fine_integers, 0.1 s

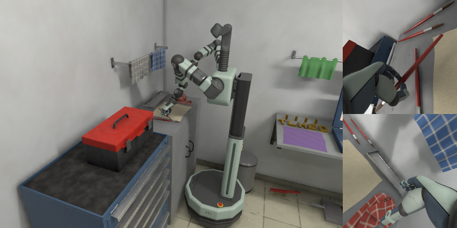R 428 -235 1090, 0 0 -100, 100 0 0, 81, tips 13 -10 103, 18 89 104, 3 90 105, -11 90 102. L 415 159 949, 0 1 -100, -67 -74 0, 3, tips 15 -27 90, 15 -49 91, 5 -38 54, -9 -36 48. Base. Camera -168 1622 1734, 31 -84 -44, -94 -35 2
42756,-23493,109038,-22206,-22204,25,8060,1253,-1034,10330,1775,8898,10428,330,8962,10528,-1055,8989,10218,41518,15862,94928,-29294,11245,90,329,1499,-2721,9018,1532,-4851,9111,534,-3769,5400,-855,-3559,4822,0,0,0

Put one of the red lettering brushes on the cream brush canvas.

42761,-23504,109033,-22217,-22216,25,8060,1251,-1032,10330,1776,8896,10428,329,8961,10529,-1056,8988,10219,41525,12945,94884,-28445,13416,58,1,1472,-3106,8864,1560,-4595,8986,536,-3771,5391,-854,-3562,4813,-9,13,-2
